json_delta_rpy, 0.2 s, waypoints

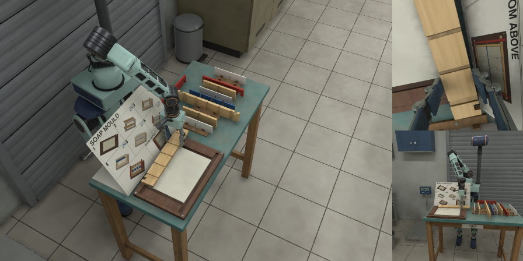R 416 2 43, 0 2 -100, -98 -20 -1, 57. Base. Camera 1171 -824 1395, -40 52 -76, 80 60 -1

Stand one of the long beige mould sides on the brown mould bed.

{"arm": {"position": {"x": 0.3, "y": -0.4, "z": 0.0}, "rotation": {"roll": 0.0, "pitch": -0.1, "yaw": 0.1}, "grip": 0.35}, "base": {"forward": -0.1, "left": 0.4, "turn_left": 0.0}}
